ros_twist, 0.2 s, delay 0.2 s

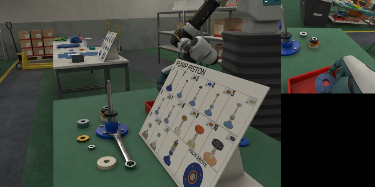R 269 -506 904, 30 -16 -94, -47 -88 1, 31, tips 16 15 124, 15 78 125, 7 45 63, -10 43 56, -22 42 51. Base. Camera 1300 -625 1209, -96 1 -29, 2 100 -4

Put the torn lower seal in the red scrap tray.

twist: {linear: {x: -0.009, y: -0.003, z: -0.131}, angular: {x: 0.00, y: 0.00, z: 0.00}}
gripper: {position: 0.016}
thumb: {thumb_x: 0.000, thumb_y: 0.000, thumb_z: 0.000}
index: {index_x: 0.000, index_y: 0.000, index_z: 0.000}
middle: {middle_x: 0.000, middle_y: 0.000, middle_z: 0.000}
ring: {ring_x: 0.000, ring_y: 0.000, ring_z: 0.000}
little: {little_x: 0.000, little_y: 0.000, little_z: 0.000}
cmd_vel: {linear: {x: 0.000, y: 0.000}, angular: {z: 0.00}}
